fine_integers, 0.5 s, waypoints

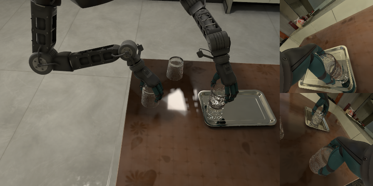R 391 -59 815, 1 1 -100, 97 24 1, 73, tips 15 1 124, 21 89 125, 4 90 125, -13 92 122. L 600 154 831, 0 -1 -100, -96 27 0, 86, tips 15 5 124, 21 -96 125, 4 -95 126, -13 -90 122. Base. Camera 950 -602 1623, -53 45 -72, 65 76 0
39132,-5929,81452,19420,24681,135,7324,1542,100,12442,2098,8881,12510,369,8968,12482,-1256,9171,12175,59960,15366,83116,18988,-24983,56,8561,1504,482,12399,2076,-9612,12544,407,-9547,12556,-1256,-8970,12169,0,0,0

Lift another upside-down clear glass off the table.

39171,-5929,81471,19420,24678,138,7013,1490,-88,12442,2100,8600,12510,372,8010,12486,-1252,8186,12169,59990,15370,83129,18993,-24989,65,9600,1499,1126,12364,2088,-10536,12420,411,-10631,12543,-1259,-10576,12180,-14,-10,0
